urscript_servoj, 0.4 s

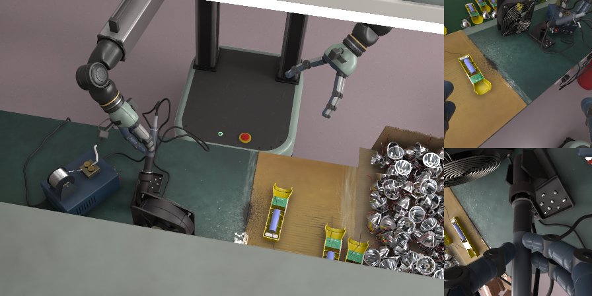R joints 10 91 256 34 -88 111, 753 -160 147, 15 54 -83, -48 -69 -54, 9, tips 0 -10 145, 12 13 144, -12 19 146. L joints 26 100 40 47 -84 26, 583 233 261, 52 -56 -65, -67 -73 9, 126, tips 0 75 145, 12 -74 147, -12 -74 147. Torso joints 579. Camera 1674 166 1501, -57 -8 -81, -18 98 3
servoj([0.1800, 1.5874, 0.256, 0.5913, -1.5288, 1.9346]) # right
rq_move(237) # right
set_thumb([0.000, -0.010, 0.145]) # right
set_index([0.012, 0.013, 0.144]) # right
set_middle([-0.012, 0.019, 0.146]) # right
servoj([0.4541, 1.7497, 0.040, 0.8206, -1.4704, 0.4518]) # left
rq_move(0) # left
set_thumb([0.000, 0.075, 0.145]) # left
set_index([0.012, -0.074, 0.147]) # left
set_middle([-0.012, -0.074, 0.147]) # left
set_torso([0.579])

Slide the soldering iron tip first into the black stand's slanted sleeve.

servoj([0.1798, 1.5804, 0.261, 0.5925, -1.5249, 1.9323]) # right
rq_move(255) # right
set_thumb([0.000, 0.003, 0.140]) # right
set_index([0.012, 0.008, 0.143]) # right
set_middle([-0.012, 0.002, 0.140]) # right
